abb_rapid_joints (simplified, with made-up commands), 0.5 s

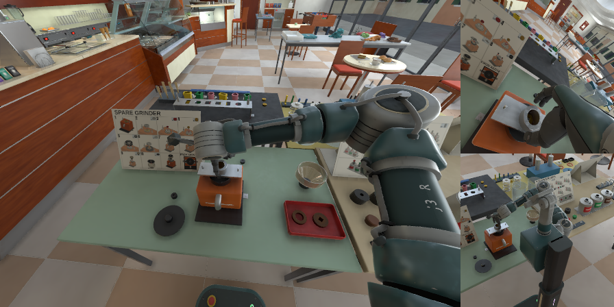R joints 102 16 -102 113 61 -87 107, 482 79 219, 0 0 -100, 99 -10 0, 61, tips 15 8 125, 24 84 126, 6 84 126, -10 41 58, -22 41 53. Torso joints 693. Base. Head 6 46. Camera 134 6 636, 69 7 -72, 10 -99 0
MoveAbsJ [102.2,15.6,-101.6,113.4,61.5,-87.3,106.5], v10, fine, tool0;
g_MoveTo 61.0;
Set_thumb [15.0,8.1,124.7];
Set_index [24.3,84.0,125.8];
Set_middle [6.3,84.3,125.6];
Set_ring [-10.0,41.0,58.2];
Set_little [-22.0,41.0,52.9];
Set_torso [693.0];
Set_base [0.0,0.0,0.0];
Set_head [5.7,45.9];

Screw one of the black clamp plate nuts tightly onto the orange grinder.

MoveAbsJ [103.1,15.7,-100.4,113.3,62.9,-88.0,105.7], v30, fine, tool0;
g_MoveTo 66.4;
Set_thumb [15.0,6.1,124.7];
Set_index [23.3,87.4,125.7];
Set_middle [6.3,87.5,125.6];
Set_ring [-9.9,40.4,64.3];
Set_little [-21.4,39.7,58.3];
